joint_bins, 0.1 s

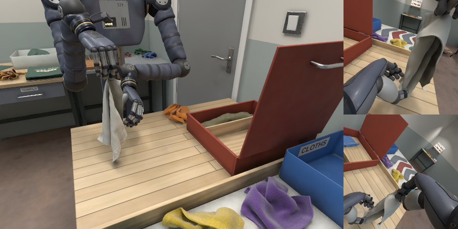R joints 28 -1 -8 124 -164 106 173, 517 -105 1112, 14 7 -99, 88 45 16, 0, tips 13 50 120, 22 48 124, 4 56 127, -12 47 122, -28 49 110. L joints 26 13 -71 104 -21 -72 127, 487 -85 937, 40 -63 -67, -84 -54 0, 32, tips 15 -25 123, 21 -72 125, 4 -73 125, -12 -75 122, -27 -77 109. Torso joints 809. Base. Camera 1165 -195 1304, -81 37 -46, 41 91 1

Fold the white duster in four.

128 128 128 128 128 128 128 0 128 128 128 128 128 128 128 128 128 128 128 128 128 128 128 128 126 127 124 127 130 129 105 128 128 128 128 128 128 128 128 128 128 128 128 128 128 128 128 128 128 128
